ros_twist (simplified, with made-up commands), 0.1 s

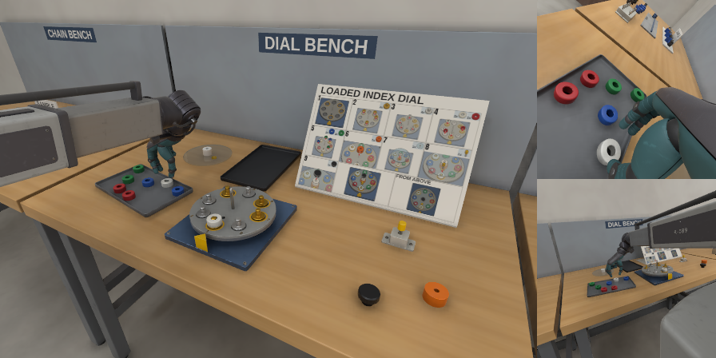R 700 106 52, 0 0 -100, 9 100 0, 42, tips 14 19 122, 23 76 123, 6 76 123, -9 32 78, -19 32 71. Base. Camera 138 -590 494, 74 45 -50, 50 -86 -3

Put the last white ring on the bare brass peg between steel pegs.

twist: {linear: {x: 0.003, y: -0.004, z: -0.023}, angular: {x: 0.00, y: 0.00, z: 0.00}}
gripper: {position: 0.042}
thumb: {thumb_x: 0.000, thumb_y: 0.000, thumb_z: 0.000}
index: {index_x: 0.000, index_y: 0.000, index_z: 0.000}
middle: {middle_x: 0.000, middle_y: 0.000, middle_z: 0.000}
ring: {ring_x: 0.000, ring_y: 0.000, ring_z: 0.000}
little: {little_x: 0.000, little_y: 0.000, little_z: 0.000}
cmd_vel: {linear: {x: 0.000, y: 0.000}, angular: {z: 0.00}}
